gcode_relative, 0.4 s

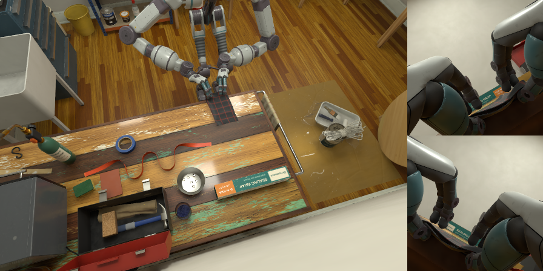R 590 -212 20, 80 22 -56, 54 14 83, 15, tips 22 41 153, 30 75 154, 6 77 154. L 589 -121 19, 80 -23 -56, -54 14 -83, 16, tips 21 -40 153, 30 -76 155, 6 -77 155. Base. Camera 1421 -489 1192, -43 13 -90, 28 96 0

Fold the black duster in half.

T1 G91 G1 X-1.4 Y-0.6 Z-2.0 A0.0 B0.0 C0.0 S0.4
T1 M100 (thumb) 0.3 4.2 -0.1
T1 M100 (index) 0.0 -8.1 -0.1
T1 M100 (middle) 0.0 -7.6 -0.2
T2 G91 G1 X-2.1 Y0.9 Z-2.4 A0.0 B0.0 C0.0 S2.4
T2 M100 (thumb) 0.6 -5.9 -0.3
T2 M100 (index) 0.0 6.3 -0.1
T2 M100 (middle) 0.0 6.9 -0.1
